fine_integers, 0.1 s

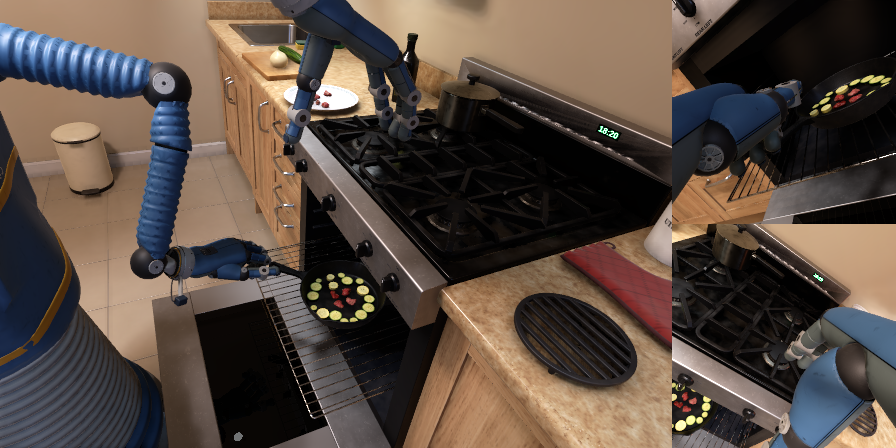R 711 -233 1152, 0 0 -100, 100 0 0, 154, tips 26 -17 196, 37 167 199, 7 168 200, -22 168 194. L 584 56 547, 40 10 -91, -87 -26 -41, 0, tips 106 -152 127, 40 -103 151, 9 -105 159, -22 -98 151. Camera 409 -827 1425, 37 72 -59, 91 -40 7
71060,-23296,115161,-22187,-22208,20,15360,2631,-1733,19636,3711,16704,19850,696,16786,19959,-2207,16843,19371,58399,5575,54665,-22339,16644,-3757,0,10583,-15218,12708,4040,-10263,15123,869,-10497,15939,-2206,-9806,15085

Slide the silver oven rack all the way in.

71056,-23297,115142,-22207,-22217,14,15360,2630,-1731,19637,3712,16701,19851,695,16783,19960,-2208,16840,19372,52360,4417,53093,-21041,18921,-3146,0,10578,-15251,12754,4041,-10252,15128,870,-10511,15951,-2193,-9850,15154
